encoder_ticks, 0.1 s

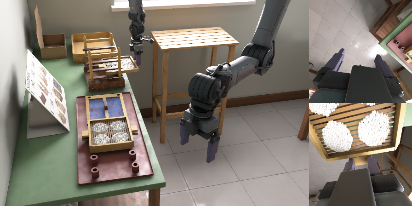R joints 14 74 -117 73 12 1 122, 7 -606 92, 0 1 -100, -42 -91 -1, 39. L joints 21 4 9 80 2 -102 -12, 545 338 309, 0 0 -100, 0 -100 0, 94. Torso joints 786. Base. Camera 1156 809 947, -57 -62 -53, -74 67 2
2209,2885,722,2876,2180,2062,3440,39,2289,2094,2149,2960,2075,891,1912,94,786,0,0,2048

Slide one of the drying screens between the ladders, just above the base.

2249,2884,748,2840,2120,2099,3436,0,2289,2093,2149,2960,2075,892,1911,94,786,0,0,2048
